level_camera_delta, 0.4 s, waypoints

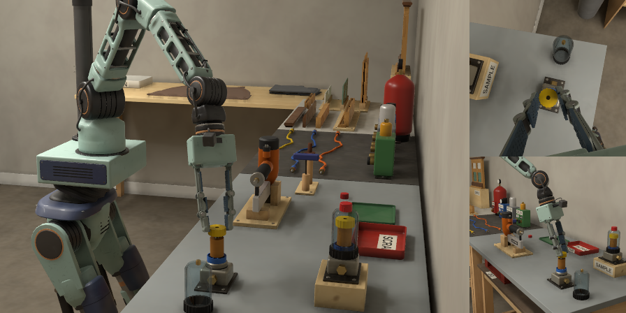R -32 495 1480, 9 94 -33, -96 0 -26, 37. Camera 636, 0 23 97, 100 -1 0

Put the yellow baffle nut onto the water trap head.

R500507500500515500494
